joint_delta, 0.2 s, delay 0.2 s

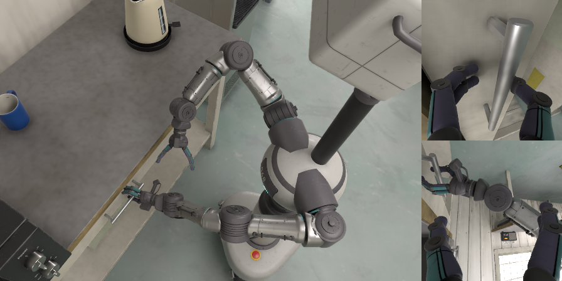R joints 145 39 31 106 -19 -35 -142, 370 -111 884, 25 60 -76, -92 39 0, 83, tips 0 -54 94, 8 53 95, -8 54 95. L joints 87 -14 41 43 -5 18 -46, 533 -100 747, 79 -50 -34, -24 25 -94, 27, tips 0 19 96, 8 -19 96, -8 -18 96. Torso joints 159. Camera 443 350 1856, -18 -46 -87, -97 24 7

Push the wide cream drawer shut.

R493502501492500495495500t500500499i500500500m500500500 L485483489455512475494506t500501500i500490503m500499501
